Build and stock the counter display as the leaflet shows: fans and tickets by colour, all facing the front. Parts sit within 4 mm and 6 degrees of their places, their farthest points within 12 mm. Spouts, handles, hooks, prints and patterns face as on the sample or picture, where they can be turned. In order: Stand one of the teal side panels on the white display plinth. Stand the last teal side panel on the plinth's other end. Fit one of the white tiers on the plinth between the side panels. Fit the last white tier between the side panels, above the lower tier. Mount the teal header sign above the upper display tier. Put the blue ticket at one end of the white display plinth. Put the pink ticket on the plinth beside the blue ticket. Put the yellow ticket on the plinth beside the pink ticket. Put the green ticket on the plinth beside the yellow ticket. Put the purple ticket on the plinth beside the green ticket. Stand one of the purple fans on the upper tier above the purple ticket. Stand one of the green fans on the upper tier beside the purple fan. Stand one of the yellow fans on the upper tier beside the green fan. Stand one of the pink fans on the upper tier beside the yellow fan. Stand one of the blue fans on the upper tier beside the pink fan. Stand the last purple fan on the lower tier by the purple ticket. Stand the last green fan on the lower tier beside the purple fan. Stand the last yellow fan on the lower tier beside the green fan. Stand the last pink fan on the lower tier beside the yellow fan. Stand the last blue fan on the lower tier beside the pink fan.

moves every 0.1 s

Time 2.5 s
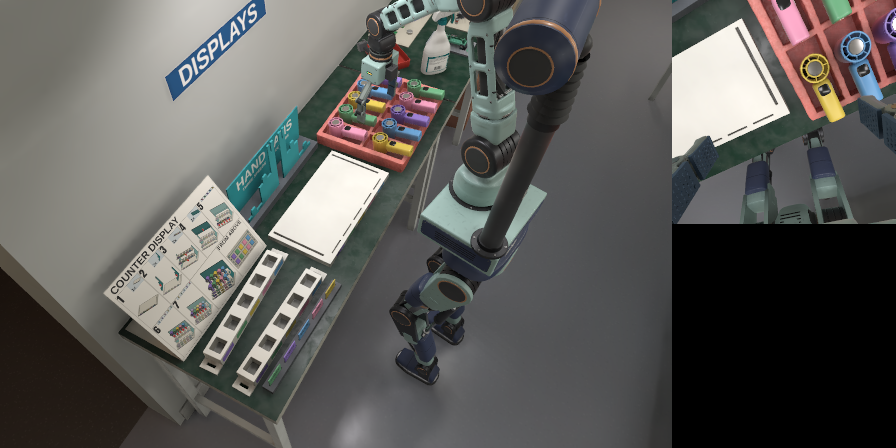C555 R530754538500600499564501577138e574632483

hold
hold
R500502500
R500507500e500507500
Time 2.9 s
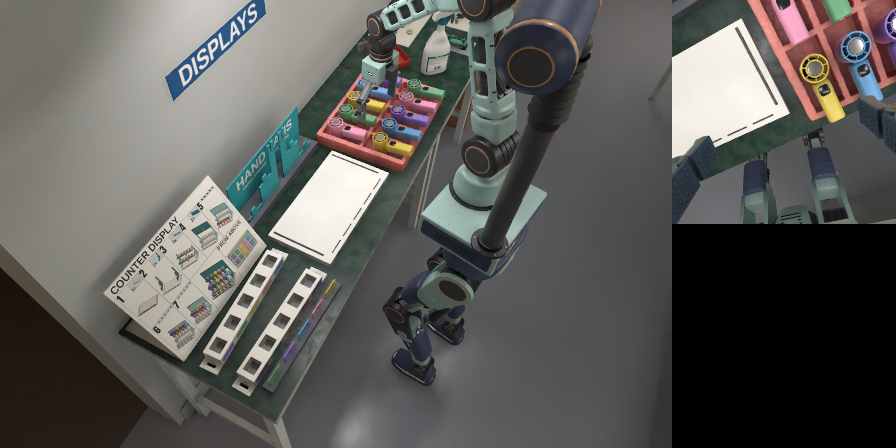C555 R530755538500600499564501577138e574632483

R500514500e500515500
R500520500e500520500
R500525500e499522502
R500524500e499521502
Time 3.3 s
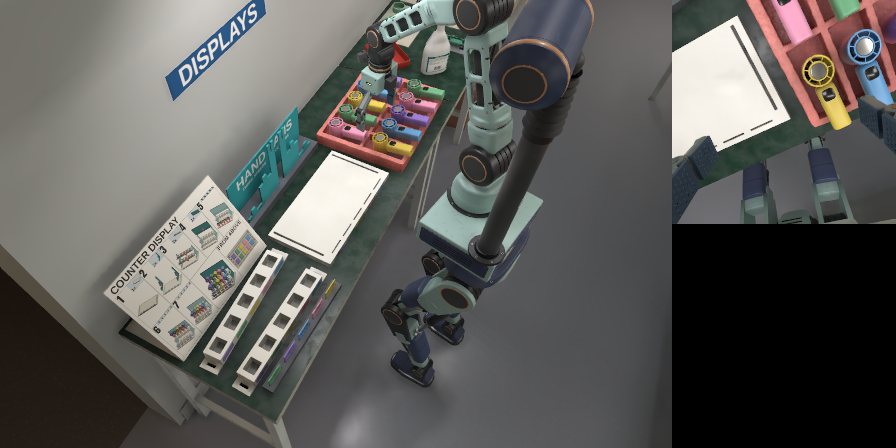C555 R530764538500600499564501577138e573640484

R500522500e499521500
R500521500e500521500
R500521500e500521500
R500519501e500520499
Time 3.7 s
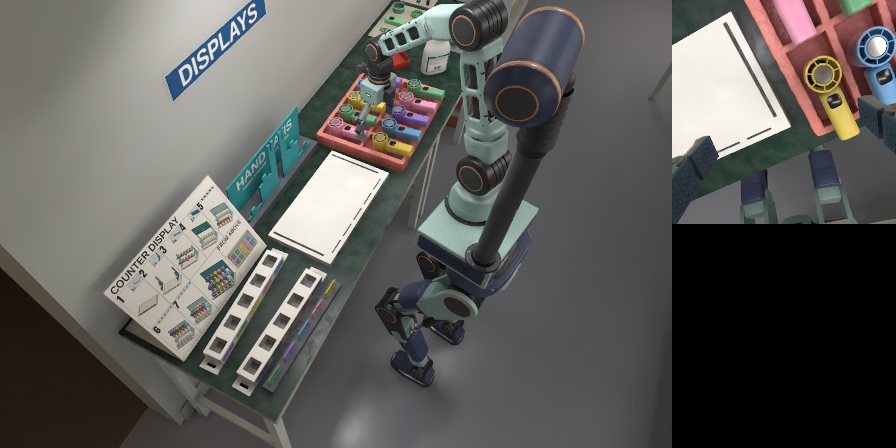C555 R530774538500600499564501577138e573649484

R500520500e500520500
R500519500e501520500
R500520500e500521500
R500520500e500521499
